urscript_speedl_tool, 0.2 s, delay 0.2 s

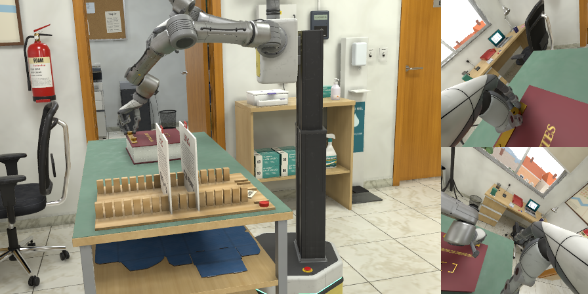R -260 49 2167, 0 100 0, -100 0 4, 104, tips 9 -10 133, 25 112 135, 7 113 135, -11 113 131. L -411 386 2044, 0 100 -1, 97 -1 -23, 15, tips 16 -35 134, 25 -63 135, 7 -69 136, -11 -45 61. Base. Camera 1333, -1 23 97, 100 3 0

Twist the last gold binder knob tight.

speedl(in_tool([0.001, 0.002, 0.001, 0.00, 0.00, 0.00]), a=5) # right
rq_move(0) # right
set_thumb([0.000, 0.000, 0.000]) # right
set_index([0.000, 0.000, 0.000]) # right
set_middle([0.000, 0.000, 0.000]) # right
set_ring([0.000, 0.000, 0.000]) # right
speedl(in_tool([0.000, 0.000, 0.000, 0.00, 0.00, 0.00]), a=5) # left
rq_move(208) # left
set_thumb([-0.001, 0.006, 0.002]) # left
set_index([0.001, -0.008, 0.002]) # left
set_middle([0.000, -0.007, 0.002]) # left
set_ring([0.000, 0.000, 0.000]) # left
set_base([0.000, 0.000, 0.00])
